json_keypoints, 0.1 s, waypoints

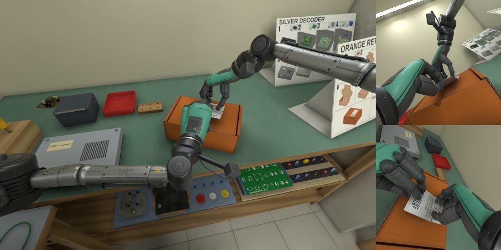R 608 -15 100, -8 6 -99, 35 94 3, 24, tips 15 27 124, 21 66 125, 4 67 125, -13 68 122, -27 70 109. L 537 2 117, 82 -14 -55, -55 7 -83, 2, tips 15 -37 124, 22 -53 125, 4 -55 125, -12 -52 121, -27 -51 109. Base. Head 7 34. Camera 162 10 436, 71 10 -70, 12 -99 -2
{"right": {"points": [616.9, -22.8, 219.4, 599.9, -35.7, 99.3, 615.3, 5.6, 100.8], "thumb": [15.5, 27.4, 124.1], "index": [20.9, 65.7, 124.7], "middle": [4.0, 67.1, 124.8], "ring": [-12.8, 68.0, 121.5], "little": [-27.1, 69.7, 109.3]}, "left": {"points": [438.8, 18.9, 183.0, 531.3, 2.9, 107.5, 543.4, 1.5, 125.8], "thumb": [15.3, -37.1, 124.2], "index": [21.5, -53.2, 125.0], "middle": [4.2, -55.0, 125.3], "ring": [-11.8, -51.9, 121.1], "little": [-27.5, -51.0, 108.8]}, "base": [0.0, 0.0, 0.000], "head": [0.120, 0.601]}

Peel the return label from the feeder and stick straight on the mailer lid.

{"right": {"points": [617.6, -23.4, 213.3, 601.7, -32.4, 93.4, 614.1, 0.9, 94.5], "thumb": [15.3, 33.7, 123.0], "index": [20.9, 63.8, 124.3], "middle": [4.0, 65.6, 124.8], "ring": [-12.8, 68.8, 121.5], "little": [-27.2, 69.6, 109.3]}, "left": {"points": [438.5, 19.0, 184.3, 529.5, 3.0, 106.6, 544.5, 1.3, 129.3], "thumb": [15.3, -32.5, 124.1], "index": [21.5, -58.9, 125.0], "middle": [4.3, -60.0, 125.3], "ring": [-11.8, -58.3, 121.1], "little": [-28.0, -57.4, 108.8]}, "base": [0.0, 0.1, 0.000], "head": [0.104, 0.594]}
